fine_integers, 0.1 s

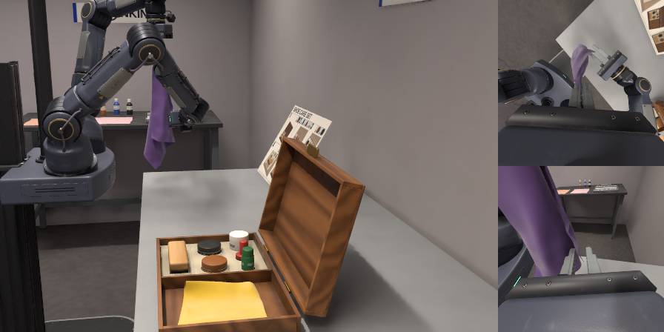R 402 93 1066, -23 91 -35, 97 25 0, 19. L 336 85 1293, 0 0 -100, 72 -69 0, 2. Base. Camera 323 -1784 1366, 17 96 -24, 98 -18 1
40196,9297,106630,-12423,-16023,-8710,1891,33582,8530,129325,-28849,-12338,36,175,0,0,0

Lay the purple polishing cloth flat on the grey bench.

40169,9269,106667,-12423,-16021,-8709,0,33573,8537,129332,-28837,-12353,35,47,-2,-5,-2
